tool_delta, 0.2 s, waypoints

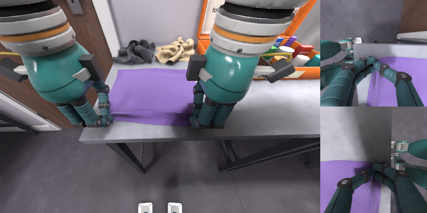R 83 198 128, 0 100 1, 0 1 -100, 0, tips 0 -7 144, 12 6 143, -12 7 144. L -123 197 127, 0 100 0, 1 0 100, 0, tips 0 9 144, 12 -3 145, -12 -4 145. Base. Head 0 52. Camera 213, 0 79 61, 100 0 0

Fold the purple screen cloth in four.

R500499496500500500501t500511495i500491496m500491495 L501501498500500500500t500484492i500511494m500513494 B500500500
